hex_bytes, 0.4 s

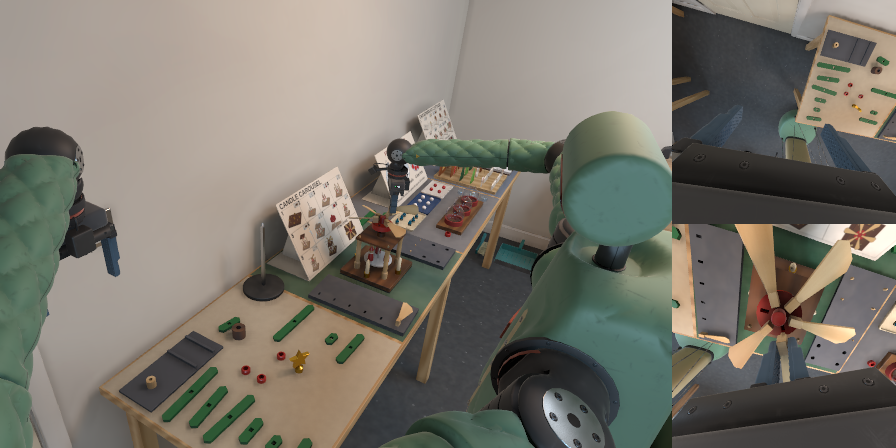R 248 787 1476, 0 100 -5, 3 5 100, 12. L -366 476 584, 0 100 0, 51 0 86, 110. Base. Camera 1051, 3 50 86, 100 -6 0

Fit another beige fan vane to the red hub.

8027FE91D81B80E800FFF800800800800800800000800800800
